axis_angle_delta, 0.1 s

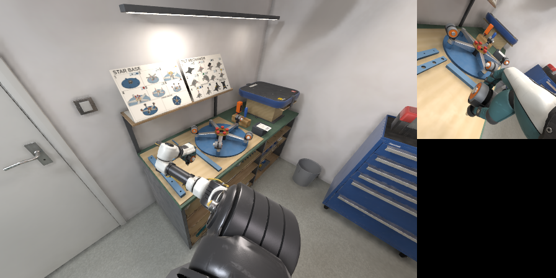R 393 -609 192, -5 -25 -97, -21 -94 26, 46, tips 20 16 125, 25 77 125, 9 77 125, -10 43 56, -22 42 51. Base. Head -65 38. Camera 28 -83 813, 33 -72 -61, -91 -42 0

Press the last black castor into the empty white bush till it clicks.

position: 0.0 -0.1 0.0; rotation: -0.23 -0.61 -0.75 0.1; gripper: 3.1; thumb: 0.5 5.8 -3.1; index: -0.4 -3.2 -1.0; middle: -0.4 -3.0 -1.3; ring: 0.0 0.0 -0.1; little: 0.1 -0.1 0.1
base: -0.9 -1.6 0.8
